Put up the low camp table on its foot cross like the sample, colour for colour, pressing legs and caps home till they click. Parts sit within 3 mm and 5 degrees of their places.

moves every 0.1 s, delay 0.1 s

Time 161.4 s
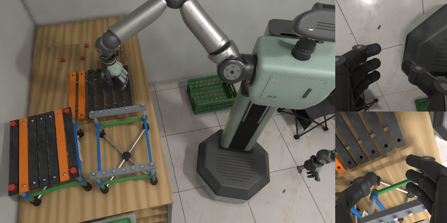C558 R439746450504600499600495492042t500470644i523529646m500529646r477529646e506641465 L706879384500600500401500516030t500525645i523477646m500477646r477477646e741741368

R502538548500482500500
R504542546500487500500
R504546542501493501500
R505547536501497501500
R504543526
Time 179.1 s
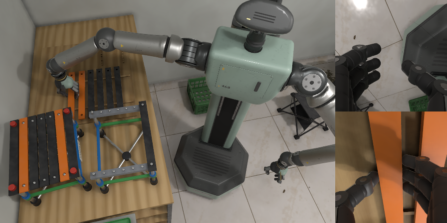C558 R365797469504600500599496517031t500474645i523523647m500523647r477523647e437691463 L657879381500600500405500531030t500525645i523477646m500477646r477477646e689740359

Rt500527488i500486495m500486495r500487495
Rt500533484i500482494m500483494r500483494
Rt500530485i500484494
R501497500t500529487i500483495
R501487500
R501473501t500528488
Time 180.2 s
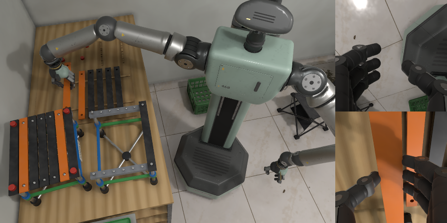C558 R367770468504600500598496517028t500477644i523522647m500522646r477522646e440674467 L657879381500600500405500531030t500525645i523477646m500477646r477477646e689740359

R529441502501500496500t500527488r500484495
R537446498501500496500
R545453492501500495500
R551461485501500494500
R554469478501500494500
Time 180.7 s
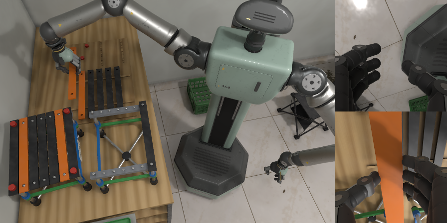C558 R387743465511599502598489517028t500477644i523522647m500522646r477522646e453651476 L657879381500600500405500531030t500525645i523477646m500477646r477477646e689741359

R553476472501500494500e526470509
R552481467500500494500e524471502
R552486463500500494500e520479502
R552489459501500495500
R549491457501500495500
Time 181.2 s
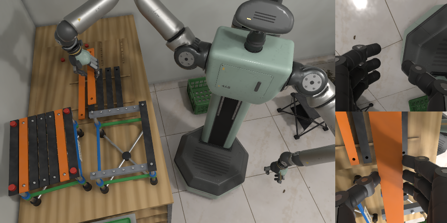C558 R415733447520598504596480517028t500477644i523522647m500522646r477522646e465639480 L657880381500600500405500531030t500525645i523477646m500477646r477477646e689741359

R547493454500500495500
R545496452500500495500e497500495
R544498451500500495500e497496487
R543499450500500495500e493498484
R542500449500500496500e487505483
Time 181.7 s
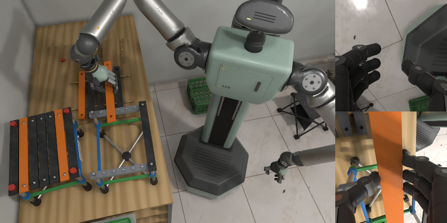C558 R439731422528596505595472516028t500477644i523522647m500522646r477522646e464637476 L657880381500600500405500531030t500525645i523477646m500477646r477477646e688740359

R541501447500500495500
R539503446500500495500
R537505445500500495500
R535506446500501495500
R532508450499501496500
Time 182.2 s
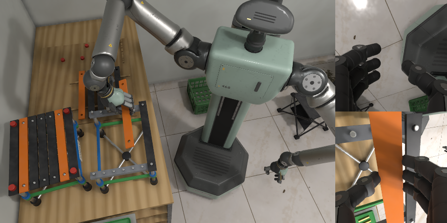C558 R459732394535593507592465515028t500477644i523522647m500522646r477522646e455642460 L657880381500600500405500531030t500525645i523477646m500477646r477477646e689740359

R526510459499500496500
R518510472499500496500
R511509483
R505507492
hold
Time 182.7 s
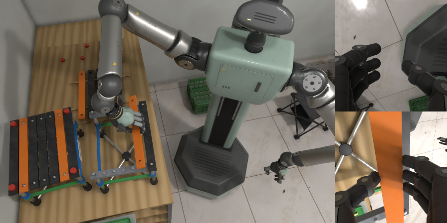C558 R467737380539592507591461515028t500477644i523522647m500522646r477522646e451645449 L657880381500600500405500531030t500525645i523477646m500477646r477477646e689740359

hold
hold
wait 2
R500500501
hold
hold
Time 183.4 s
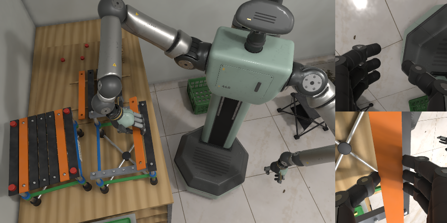C558 R467738380539592506591461515028t500477644i523522647m500522646r477522646e451645449 L657880381500600500405500531030t500525645i523477646m500477646r477477646e689740359

hold
R500507501501500499500
R501515501501500498500
R501516501
R500512502
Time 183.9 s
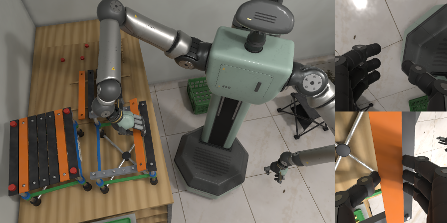C558 R467743380541591507590459515028t500477644i523522647m500522646r477522646e449648447 L657880381500600500405500531030t500525645i523477646m500477646r477477646e689741359

R500508502
R501505501
R501504501
R501504501
hold
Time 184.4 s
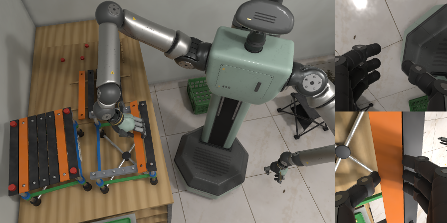C558 R467747380541591507590459515028t500477644i523522647m500522646r477522646e448649446 L657880381500600500405500531030t500525645i523477646m500477646r477477646e689740359

hold
Rt500520492i500487496m500488496r500488496
R500499501t500507498i500496499m500496499r500496499
R500499501501499500500t500499500i500501500m500501500r500501500
hold
R501499501500500500500i500501500m500501500r500501500
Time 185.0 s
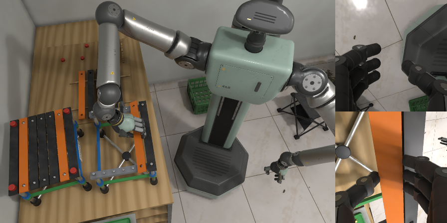C558 R467746380540591508590459515031t500475644i523524647m500524647r477524646e449649445 L657880381500600500405500531030t500525645i523477646m500477646r477477646e689741359

Rt500499500m500501500r500501500
Rt500498500i500503500m500503500r500503500
R500498501t500496500i500505500m500504500r500505500
R500488501t500496500i500504500r500503500
R500476503r500502500
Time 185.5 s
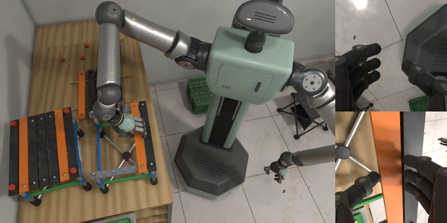C558 R467746380541591508590459515037t500472644i523527647m500527647r477527647e449648446 L657880381500600500405500531030t500525645i523477646m500477646r477477646e689740359

R495466513499500502500r500501500e508489520
R489462528499500505500m500501500
R483471543499500507500
R478483553499500508500e518487547
R476496558499500508500e523487548
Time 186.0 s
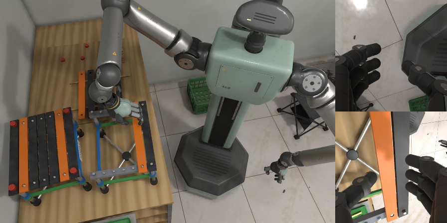C558 R461730393533594506593466516041t500470644i523529647m500529647r477529647e456642465 L657880381500600500405500531030t500525645i523477646m500477646r477477646e689740359

R476503559499500508500e524491546
R478509558499500507500e522498543
R479514557500500507500
R479520558500500507500e519507538
R480524557499499506500e518509535
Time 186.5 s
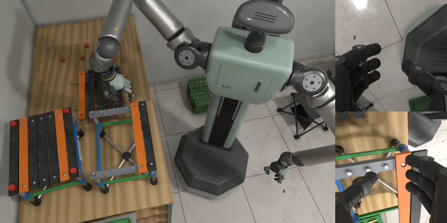C558 R449735424520598503596479516041t500470644i523529647m500529647r477529647e468642489 L657880381500600500405500531030t500525645i523477646m500477646r477477646e689741359

R482528554499499506500
R483530552500500506500
R483534551500500506500e512513524
R484536549500500506500e510515523
R485539547500500505500
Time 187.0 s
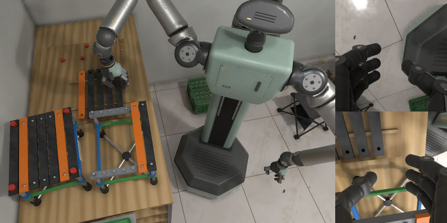C558 R438752451511599501598489518041t500470644i523529647m500529647r477529647e476648504 L657880381500600500405500531030t500525645i523477646m500477646r477477646e688740359

R486540544500500504500
R487543541500500504500
R488544538
R491540532
R494533522
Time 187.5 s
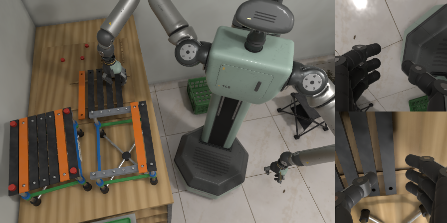C558 R431775474505600500598495517041t500470644i523529647m500529647r477529647e474656508 L657880381500600500405500531030t500525645i523477646m500477646r477477646e688740359

R497523513
R499514506
hold
R501501500
hold
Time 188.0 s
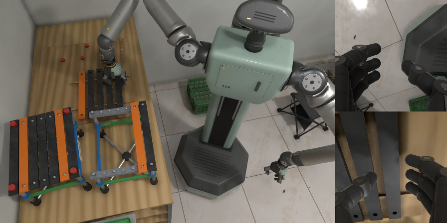C558 R429784478505600500598496517041t500470644i523529647m500529647r477529647e472659508 L657879381500600500405500531030t500525645i523477646m500477646r477477646e688740359

hold
R503511500499500501500t500501501i500497500m500498500r500498500
R504523499t500502500i500498500r500499500
R502523499t500510498i500494499m500494499r500495499e492517502
R500518500t500502500i500499500m500498500r500498500e494514502
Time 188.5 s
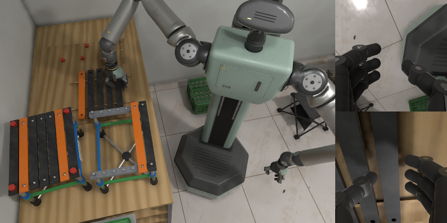C558 R430792478504600499598496518037t500472645i523526647m500527647r477527646e469664509 L657880381500600500405500531030t500525645i523477646m500477646r477477646e689740359

R502512500t500507498i500496499m500496499r500496499e495507499
R503507500t500497501i500501500m500501500r500500501
R503504501
R503503501499500500500t500496501
hold
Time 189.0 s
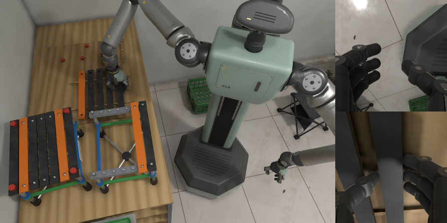C558 R431796478504600499598497518035t500473645i523525646m500526646r477526647e468666509 L657880381500600500405500531030t500525645i523477646m500477646r477477646e689741359

Rt500499500
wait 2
Rt500503500i500497500m500497500r500495499
R501500501t500504500i500495500m500496500r500494499
Rt500504500
Rt500499500i500496500m500496500r500499500
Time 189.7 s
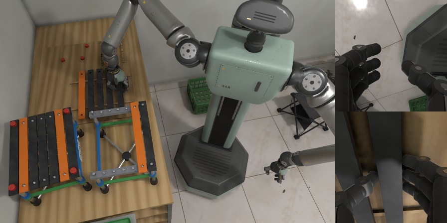C558 R431796478504600499598497518032t500473645i523522647m500523646r477522647e468666509 L657879381500600500405500531030t500525645i523477646m500477646r477477646e689740359

Rt500514496i500494498m500494499r500493498
Rt500528488i500487495m500488496r500486495
Rt500537481i500482493m500483494r500481493
Rt500534483i500483494
R501498500t500532485i500482494
R501487500t500531486
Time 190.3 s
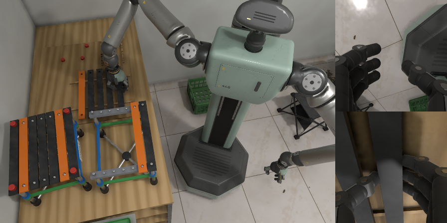C558 R431796478504600499598497518028t500476644i523522646m500522646r477522646e468666509 L657879381500600500405500531030t500525645i523477646m500477646r477477646e689741359

R500473500t500530486i500483494r500482494
R499455501501500498500
R498441501501500495500m500484494e518472498
R494434500501500493500
R492436498502500491500
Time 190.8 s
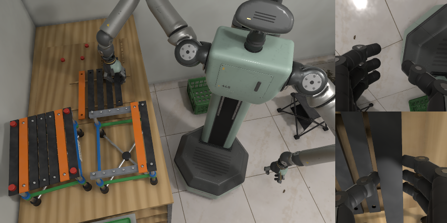C558 R430772478510600500598491518028t500476644i523522646m500522646r477522646e476653508 L657880381500600499405500531030t500525645i523477646m500477646r477477646e689741359

R492436491502500489500
R493439483502500489500
R497444472502500489500
R501450461502500489500
R507459451501500489500e486480457
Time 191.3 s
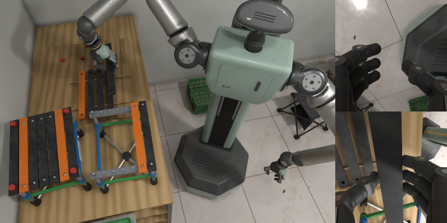C558 R428740467528596504594471517028t500476644i523522646m500522646r477522646e472640491 L657879381500600500405500531030t500525645i523477646m500477646r477477646e689741359

R511468444501500491500e488484459
R515478441501501493500e488492469
R518487441500501495500e491495475
R520492439e493496478
R522497438
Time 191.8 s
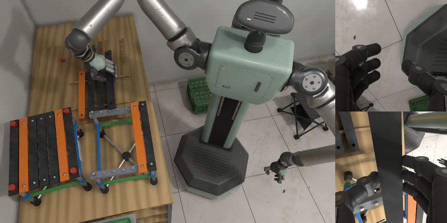C558 R436729436539592506591461515028t500476644i523522646m500522646r477522646e467634474 L657880381500600500405500531030t500525645i523477646m500477646r477477646e689741359

R523501438
R523504439
R523507440t500529487
R523509440
R523511441499500500500
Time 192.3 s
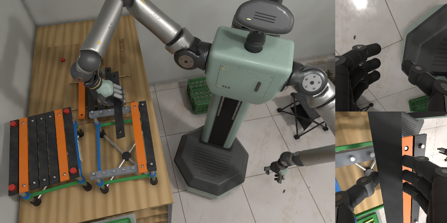C558 R448732403539592506590460515028t500476644i523522646m500522646r477522646e457640463 L657879381500600500405500531030t500525645i523477646m500477646r477477646e689741359

R524513442
R520512452
R517511462
R511508475
R506505487
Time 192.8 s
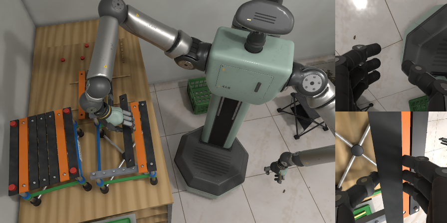C558 R457738379539592507590460515028t500476644i523522646m500522646r477522646e452644446 L657880381500600500405500531030t500525645i523477646m500477646r477477646e689741359

R502502495
R501500499
hold
hold
R499506502499500499500
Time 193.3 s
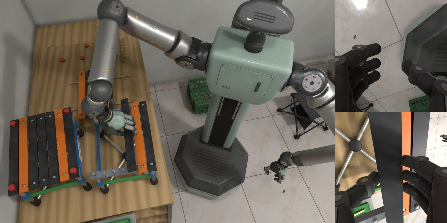C558 R458738378539592506590460515028t500476644i523522646m500522646r477522646e451645445 L657880381500600500405500531030t500525645i523477646m500477646r477477646e689741359

R499513502499501498500
R499515502
R500512501
R501508501
R501505501
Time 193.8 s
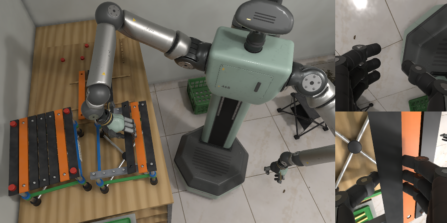C558 R458745378541591505590459515028t500476644i523522646m500522646r477522646e449649445 L657880381500600500405500531030t500525645i523477646m500477646r477477646e689741359

R500504501
R500504501
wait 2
Rt500522492i500487496m500487496r500486496
R501499501t500508498i500495499m500496499r500495499
Rt500499500i500501500m500501500r500501500
hold
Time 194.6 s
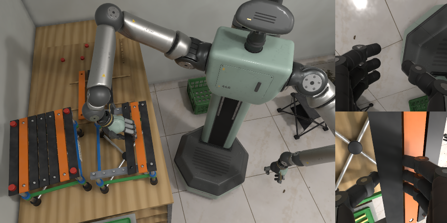C558 R457746378541591505590459515031t500474644i523523647m500523646r477523647e448650445 L657880381500600500405500531030t500525645i523477646m500477646r477477646e689741359

Ri500501500m500501500r500501500
Rt500500499i500501500m500501500r500501500
Rt500498500i500503500m500503500r500503500
R501497501t500496500i500504500m500504500r500504500
R500487501t500496500m500503500
R499476503t500498500i500503500m500503500r500503500
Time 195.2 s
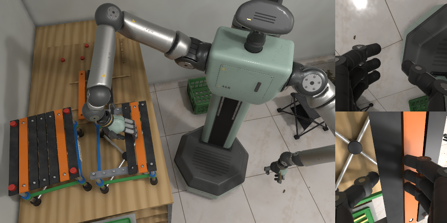C558 R458746378541591505590459515037t500472644i523526647m500526646r477526647e449649445 L657880381500600500405500531030t500525645i523477646m500477646r477477646e689741359

R494467515499500503500
R490463529499500505500t500499501
R484472544499500506500e511489538
R480484554500500506500e512492542
R477495558500500506500e519487539
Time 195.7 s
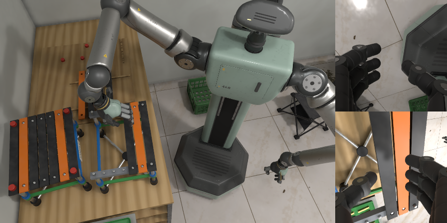C558 R452731392534594503593466516041t500470645i523528647m500529646r477528647e455642463 L657880381500600500405500531030t500525645i523477646m500477646r477477646e689740359

R476501560500500506500e522487538
R478508558500499505500e519494535
R478513558500499505500e515501533
R477519557500500506500e512506532
R478523555500500506500e511507528
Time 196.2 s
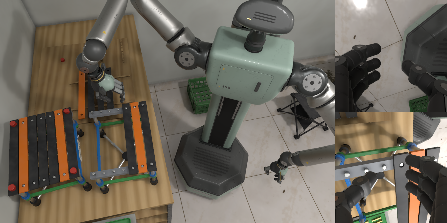C558 R439734422525597501595475517041t500469645i523529647m500529646r477528647e465641483 L657880381500600500405500531030t500525645i523477646m500477646r477477646e689740359

R479528553500500505500
R481530550500500505500
R482534548500500505500
R482537547500500506500
R483540544500500505500
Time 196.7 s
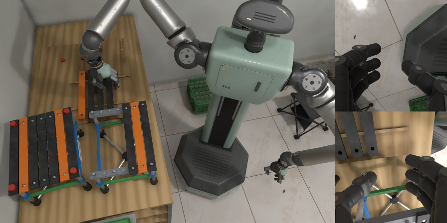C558 R428752449516599500597484517041t500469645i523529647m500529646r477528647e469646494 L657880381500600500405500531030t500525645i523477646m500477646r477477646e689741359

R483543543500500505500
R484546540500500505500
R486545537500500505500
R489540530500500505500e491513501
R492532522500500504500
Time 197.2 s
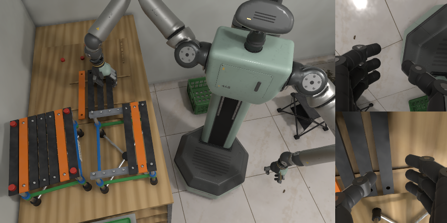C558 R419776470508600499598492517041t500469645i523529647m500529646r477529647e465654498 L657879381500600500405500531030t500525645i523477646m500477646r477477646e689740359

R495522514500500503500
R497513508
hold
R501501501
hold
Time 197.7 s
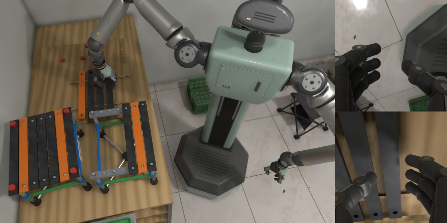C558 R417785476505600499598495517041t500469645i523529647m500529646r477529647e462657498 L657879381500600500405500531030t500525645i523477646m500477646r477477646e689740359

hold
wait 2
R503510500500499501500
R504520500t500506498i500497499m500497499r500497499
R503522500500499501500t500501500i500499500m500499500r500498500
R501518501t500504499i500498500m500498500r500498500
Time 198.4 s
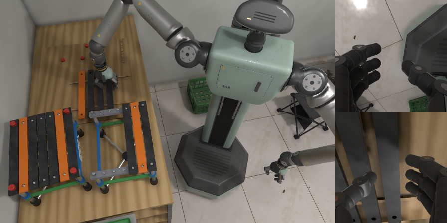C558 R418791475504600499598496518039t500471644i523528646m500528646r477527646e460661497 L657880381500600500405500531030t500525645i523477646m500477646r477477646e689741359

R501512501t500511497i500494499m500494499r500494499
R502507501t500501500i500499500m500500501r500499500
R504504501t500503500i500498500m500499500r500498500
R504503501t500495502i500502501m500501501r500502501
hold
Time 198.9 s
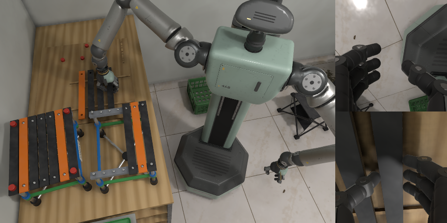C558 R418796476504600499598497518033t500475644i523525646m500526646r477525646e458663497 L657880381500600500405500531030t500525645i523477646m500477646r477477646e689741359

Rt500496501i500501500r500501500
R501499500t500499501
hold
Rt500501500
hold
Rt500504500i500497500m500496500r500497500
R501500501t500506500i500495500m500494500r500495500
hold
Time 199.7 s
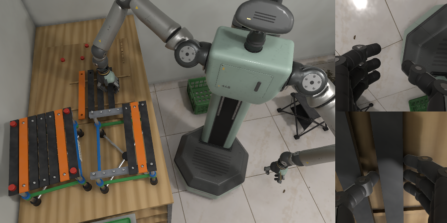C558 R419797476504600499598497518032t500474645i523524646m500524647r477524647e458663497 L657879381500600500405500531030t500525645i523477646m500477646r477477646e689741359

R501500500t500501499i500495500m500499499r500496500
Rt500514495i500495498m500493497r500494498
Rt500526489i500489496m500487495r500489496
Rt500531486i500487495m500484495r500486495
Rt500529487
hold
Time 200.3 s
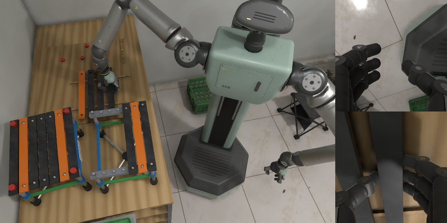C558 R419797476504600499598497518028t500477644i523522646m500522646r477522646e458663497 L657879381500600500405500531030t500525645i523477646m500477646r477477646e689741359

R501493501i500486496
R501481501
R501464501
R501447500500500499500e522471505
R500436499500500497500e524468502
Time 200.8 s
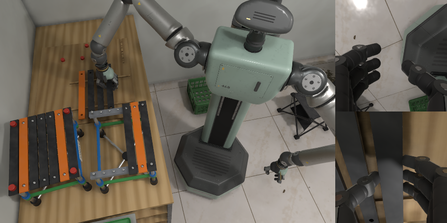C558 R418783476504600500598496518028t500477644i523523646m500522646r477522646e464655498 L657879381500600499405500531030t500525645i523477646m500477646r477477646e689740359

R500433496500500496500
R500436492501500495500
R499437487501500493500
R499439479501500492500
R501444469502500491500e497482472
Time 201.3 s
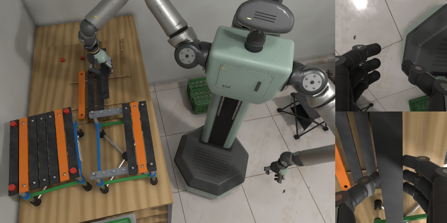C558 R418748470514599501597486518028t500477644i523523646m500522646r477522646e473638491 L657879381500600499405500531030t500525645i523477646m500477646r477477646e688740359

R504453460502500490500e488491471
R506462452502500489500
R510474445501500489500
R514484441501500490500
R517491440501500492500e487498463
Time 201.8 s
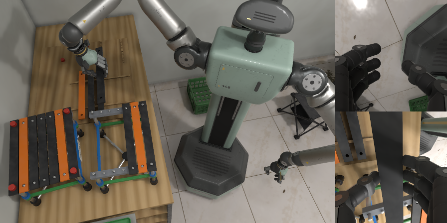C558 R422730443532595505593467517028t500477644i523523646m500522646r477522646e466634472 L657880381500600500405500531030t500525645i523477646m500477646r477477646e688740359

R519497439501500493500
R521501439500500495500
R521504441
R523506442
R523508443
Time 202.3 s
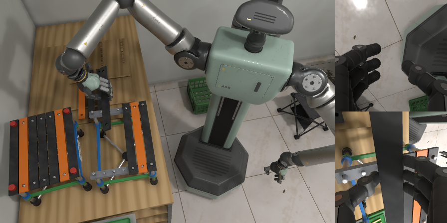C558 R434730411539592507590460516028t500477644i523523646m500522646r477522646e458637458 L657880381500600500405500531030t500525645i523477646m500477646r477477646e689740359

R525510442
R525511442
R524511447t500527488i500485495
R520510458
R515508470499501500500
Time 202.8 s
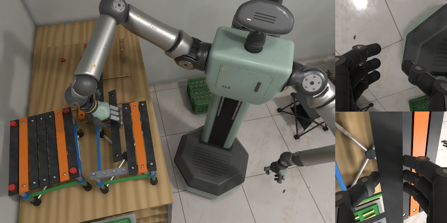C558 R446736382539592507590460516028t500477644i523523646m500522646r477522646e453643443 L657880381500600500405500531030t500525645i523477646m500477646r477477646e689740359

R508506483
R504503492
hold
hold
hold
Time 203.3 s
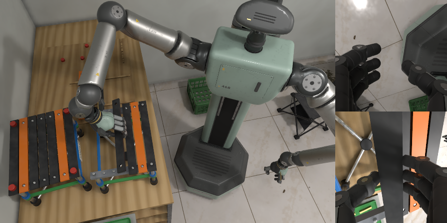C558 R448738377539592506590460516028t500477644i523523646m500522646r477522646e452645440 L657880381500600500405500531030t500525645i523477646m500477646r477477646e689740359

hold
R500508501
R500516500500500499500
R500517500
R500513501
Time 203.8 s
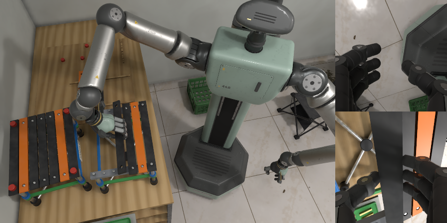C558 R448743376540591506590459516028t500477644i523523646m500522646r477522646e450647439 L657880381500600500405500531030t500525645i523477646m500477646r477477646e689741359

R501508501
R501505501
R501504501
R501503501
hold
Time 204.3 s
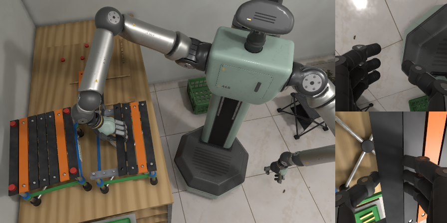C558 R448747376540591506590459516028t500477644i523523646m500522646r477522646e449649439 L657880381500600500405500531030t500525645i523477646m500477646r477477646e689740359

R500500501
Rr500485495
hold
Rt500521492i500488496m500488496r500488496
Rt500507498i500496499m500496499r500496499
R500499501t500499500i500501500m500501500r500501500
hold
Rt500499500
Ri500501500m500501500r500501500
